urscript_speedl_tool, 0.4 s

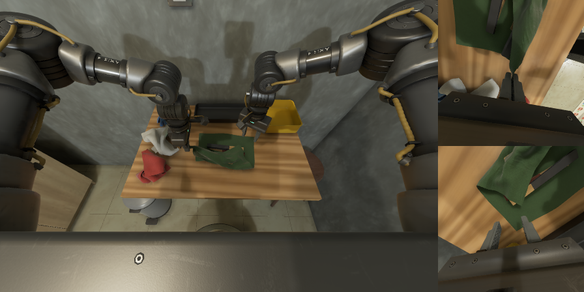R 133 498 400, 0 100 0, -85 0 53, 44. L -129 499 339, 2 100 -1, -2 -1 -100, 2. Base. Head 0 55. Camera 601, 0 82 57, 100 0 0

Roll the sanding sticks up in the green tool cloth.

speedl(in_tool([-0.004, -0.050, -0.027, 0.00, 0.01, 0.46]), a=5) # right
rq_move(153) # right
speedl(in_tool([0.016, 0.077, -0.080, -0.17, 0.16, -0.02]), a=5) # left
rq_move(242) # left
set_base([0.000, 0.000, 0.000])
set_head([0.00, 0.00])
